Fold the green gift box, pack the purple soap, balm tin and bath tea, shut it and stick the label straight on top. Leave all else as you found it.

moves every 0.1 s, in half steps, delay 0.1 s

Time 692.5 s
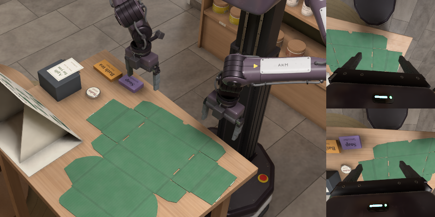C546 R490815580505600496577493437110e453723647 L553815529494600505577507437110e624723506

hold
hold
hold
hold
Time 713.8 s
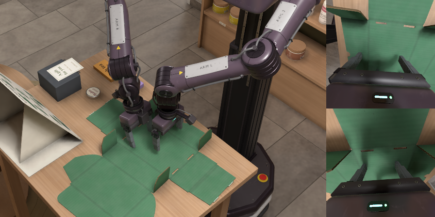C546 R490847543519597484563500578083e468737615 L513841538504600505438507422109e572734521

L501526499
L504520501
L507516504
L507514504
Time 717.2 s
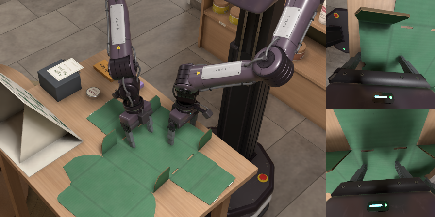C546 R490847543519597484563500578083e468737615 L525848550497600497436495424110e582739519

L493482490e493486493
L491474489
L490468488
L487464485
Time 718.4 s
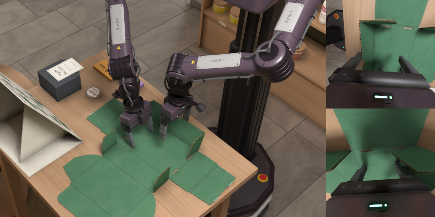C546 R490847543519597484563500578083e468737615 L517832541497600497435496424110e580730515

L475522479511498491500
L480534486511498491500
L487540490508500494500
L494548494
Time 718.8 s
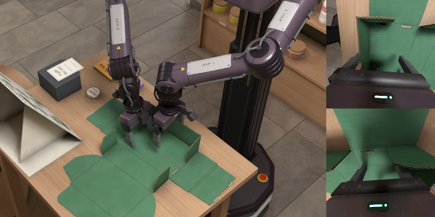C546 R490847543519597484563500578083e468737615 L513837538504600505436506424110e574731519

L497548497
L499538499
L501528499
L504522501
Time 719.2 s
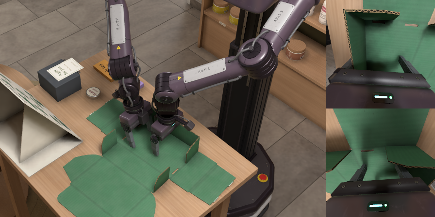C546 R490847543519597484563500578083e468737615 L513846537504600506436507424110e571737524

L507518501
L507516501
L507516501503500497500
hold
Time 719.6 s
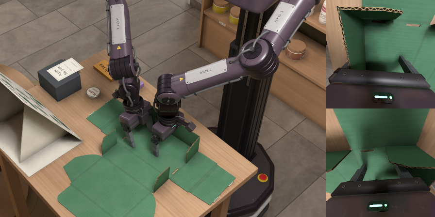C546 R490847543519597484563500578083e468737614 L513848537502600504436504424109e572737524

hold
hold
R507478515
R506436514
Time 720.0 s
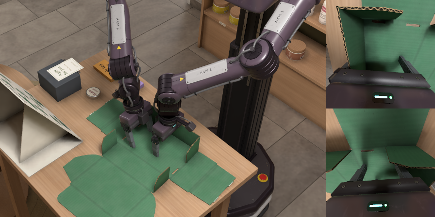C546 R491847544519597485563500578084e468737614 L513848537502600503436503424109e572737524

R494402497e464450518
R486404495501500501500
R456434480509500508500
R424468467513502515500
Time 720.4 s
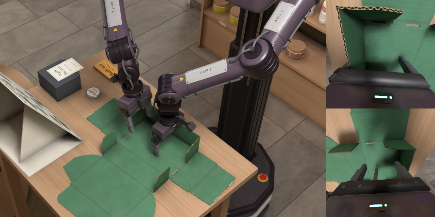C546 R488828544517597486563500578084e461728619 L513848537502600503436503424109e572737524

R408484460515502517500
R408496460516502518500
R423514465512502517500
R444534475509502514500
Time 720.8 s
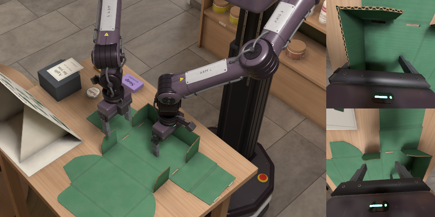C546 R469826536505600497564499577084e467723606 L513848537502600503436503424109e572737524

R471558487
R497570497
R510546510
R517510519
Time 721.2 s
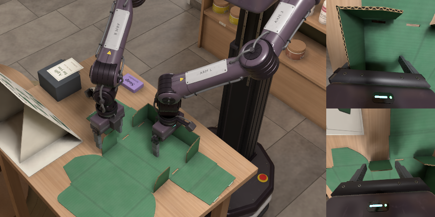C546 R464839534501600500564499576084e481729594 L513848537502600503436503423109e572737524

R518484525
R525472532
R529470536
R532472539
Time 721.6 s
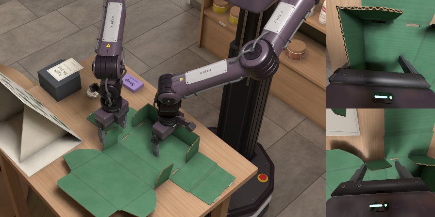C546 R467834537499600498565502576085e472728601 L513848537502600503436503424109e572737524

R535476542e471486528
R535482542
R535490542
R536496543
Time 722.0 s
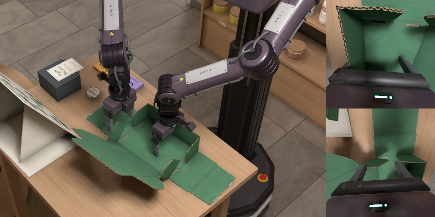C546 R473828545499600498565502576084e464724609 L513848537502600503436503424109e572737524

R536502543
R534508543
R532512539
R528514535
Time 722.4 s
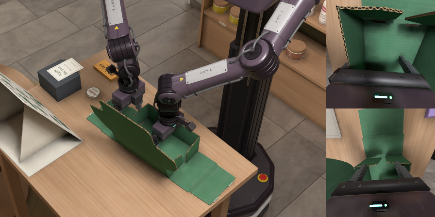C546 R480828553499600498564502576084e461725616 L513848537502600503436503424109e572737524

R520516528
R513516518
R510518515
hold
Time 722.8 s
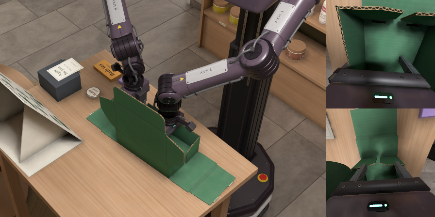C546 R483830556500600498565501576083e460726619 L513848537502600503436503424110e572737524

hold
R509518514
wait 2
R509520514503500500484 L525466521506500494460e507482481
L541420539506500494460
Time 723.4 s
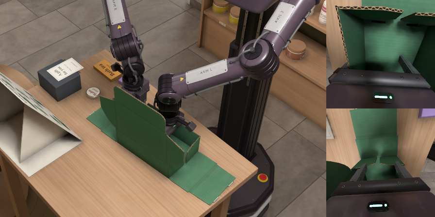C546 R483830557500600499565500576083e460726619 L515845539502600503436504423109e574736522

L542392543504498496460
R507522513 L546394533503490497460
L552428486503462497467
R504520510 L558466439503434497500
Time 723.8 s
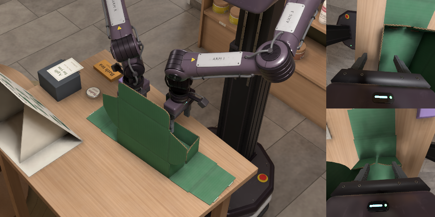C546 R483830557501600500565499576066e460726619 L523826545503600505441505419071e581730514

L559490412503422500500
L559498407503420500500e587490475
L557500408501420499500e577488483
L553502407500420500500
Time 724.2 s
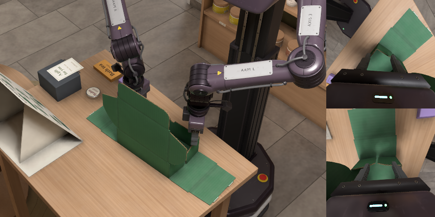C546 R483830557501600500565499576066e460726619 L535824525500600507497507400060e600728507

L553506407500420500500
L553510410500422500500
L549512417500428500500
L543514428499438499500
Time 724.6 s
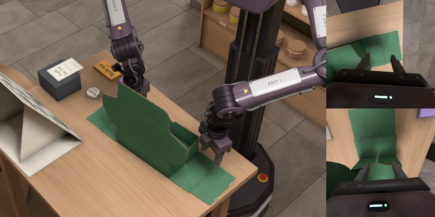C546 R483830557501600500565499576066e460726619 L547826505496600506555507417060e616726506

L528508450499458499500
L516504474500476500500
L505502491500490500500
hold
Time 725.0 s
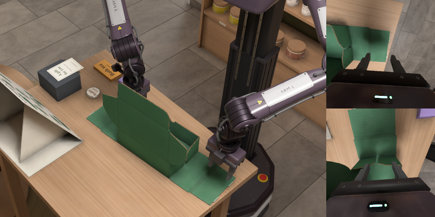C546 R483830557501600500565499576066e460726619 L553828495495600505576507436060e622727507

hold
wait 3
L499498504
hold
hold
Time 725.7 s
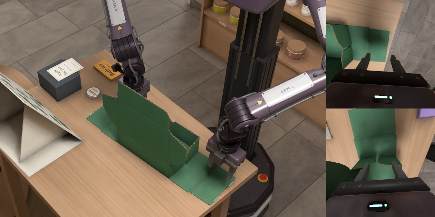C546 R483830557501600500565499576066e460726619 L553828495495600505576507436060e622727507

L500498503
hold
L500504503
L499534501e486510503
L499568501e473524508
L500582503e466534512
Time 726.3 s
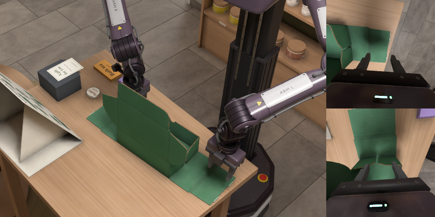C546 R483830557501600500565499576066e460726619 L553833495495600505576507436060e619729508

L500578500e468534514
L500554500
L500530503
L493512507
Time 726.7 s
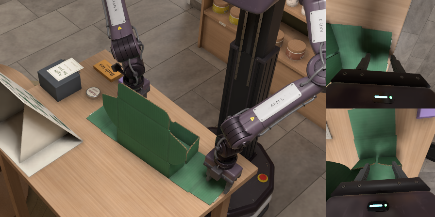C546 R483830557501600500565499576066e460726619 L553847495495600505576507435060e614735510

L488504513
L483502517
L482500519
L486492514
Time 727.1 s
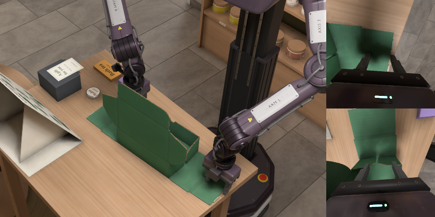C546 R483830557500600501565499576066e460726619 L552848496496600504576505436060e613736510

L489480512
L486466514
L482458516
L476456522
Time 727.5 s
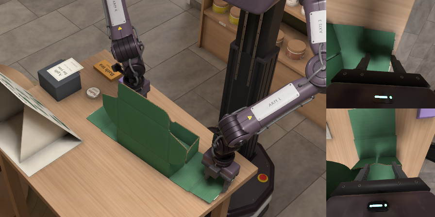C546 R483830557500600501564499576066e460726619 L551845496496600503576505436061e614734509

L472456526
L468462528
L465468531
L463474533
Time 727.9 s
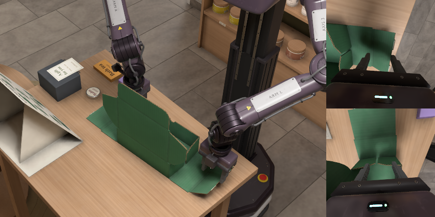C546 R483830557500600501564499576066e460726619 L548836499496600503577505436061e615732508

L468476530
L499470504
L532464475e537472491
L532470475
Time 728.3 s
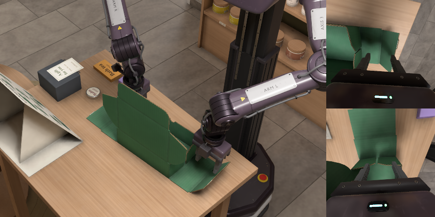C546 R483830557501600500565499576066e460727619 L544830502496600504576506435060e614730507

hold
hold
hold
L507500496499500499460
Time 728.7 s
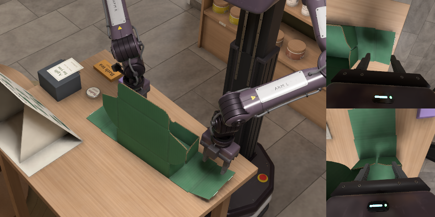C546 R483830557501600500565499576066e460726619 L548826499495600505576507436060e619727506

L518502487497500497460
L521502484497498497460
L521502484497498497500
L519502485497500497460
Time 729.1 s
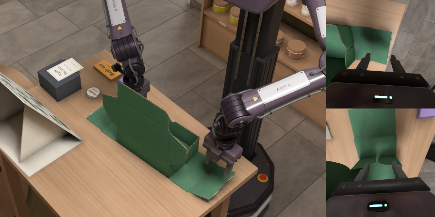C546 R483830557501600500565499576066e460726619 L551826496496600503577505436056e620726506

L519502485497500497460
L519502485497500497500
L519502485
L519502485497500497500
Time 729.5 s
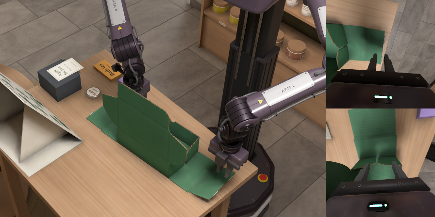C546 R483830557501600500565499576066e460726619 L556827492498600501577502436020e622726507

L518506487
L510536493
L503566500499500499500
L499580504
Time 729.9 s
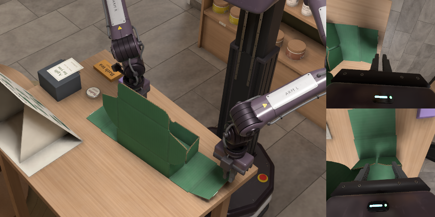C546 R483830557500600500565499576066e460726619 L559831489499600500577500436003e623727507

L497574503e463530509
L493544507500500500500
L488508510
L488482513
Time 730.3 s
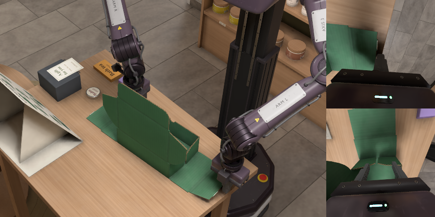C546 R483830557501600500565499576066e460726619 L558846490500600500577500436000e616733509

L488468513501500501500
L485462516506500508500
L482464519512500514500
L479470519516500518500
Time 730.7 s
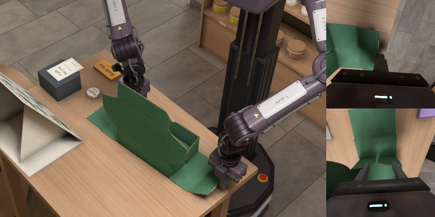C546 R483830557500600500565499576066e460726619 L556840492497600502577503436000e618731508

L478474520517500519500
L476478522515500519500
L471484525515500519500
L464494532517500519500
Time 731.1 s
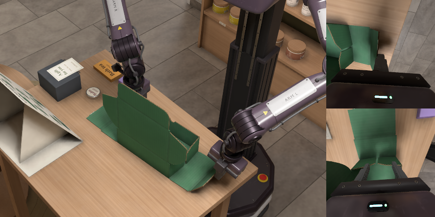C546 R483830557500600500565499576066e460726619 L552834496484598513575521437000e624730508

L463506533517500519500
L472530523510500512500
L488550510
L497556506
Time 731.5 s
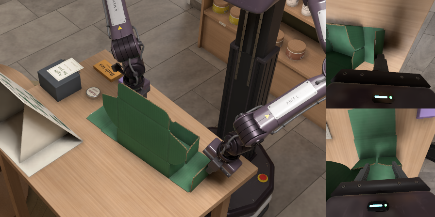C546 R483830557500600500565499576066e460726619 L545837501472593524571537441000e623733510

L499552504
L497528506
L493500510
L490478513496500496500e497488492
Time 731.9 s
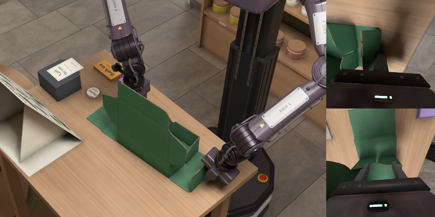C546 R483830557500600500565499576066e460726619 L545846501471593524571537441000e619737512

L486462514491502492500
L482456519488502486500
L479456522485500481500
L474456525482500478500
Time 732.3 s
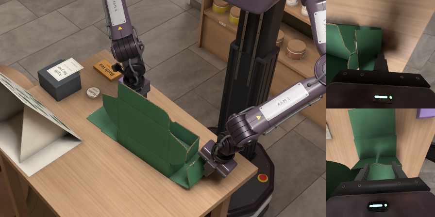C546 R483830557500600501564499576066e460726619 L543839503478596518574529439000e619734510

L470458529481502476500
R503520508499500501500 L465462531480502478500
L463468533483500481500
L460474536490500488500
